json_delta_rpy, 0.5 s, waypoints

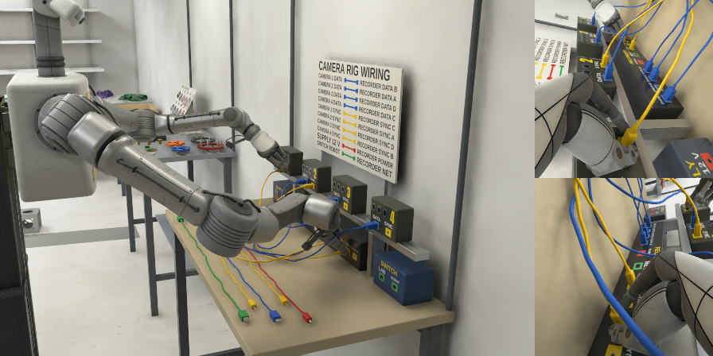R 773 -167 42, 65 2 -76, 1 100 4, 11, tips 15 32 134, 16 70 135, 7 47 73, -11 45 65. L 781 295 169, 64 -2 -77, -2 100 -3, 11, tips 15 -32 134, 16 -71 135, 7 -47 73, -11 -45 65. Base. Camera 57 -1441 652, 35 90 -27, 93 -36 0

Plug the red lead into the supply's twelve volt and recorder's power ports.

{"right": {"position": {"x": -31.6, "y": 1.2, "z": 33.5}, "rotation": {"roll": -0.9, "pitch": 0.1, "yaw": -5.5}, "thumb": {"thumb_x": 0.1, "thumb_y": 0.3, "thumb_z": 1.0}, "index": {"index_x": -0.2, "index_y": -0.2, "index_z": 0.1}, "middle": {"middle_x": -0.9, "middle_y": -0.2, "middle_z": 7.3}, "ring": {"ring_x": 0.0, "ring_y": -1.5, "ring_z": 5.9}}, "left": {"position": {"x": -32.6, "y": 0.3, "z": 11.0}, "rotation": {"roll": 0.8, "pitch": 0.1, "yaw": 5.6}, "thumb": {"thumb_x": -0.1, "thumb_y": 0.4, "thumb_z": 0.0}, "index": {"index_x": -0.3, "index_y": 1.0, "index_z": 0.1}, "middle": {"middle_x": -0.2, "middle_y": -0.2, "middle_z": 6.1}, "ring": {"ring_x": 0.0, "ring_y": 1.5, "ring_z": 6.0}}, "base": {"forward": -0.1, "left": 0.0, "turn_left": 0.0}}
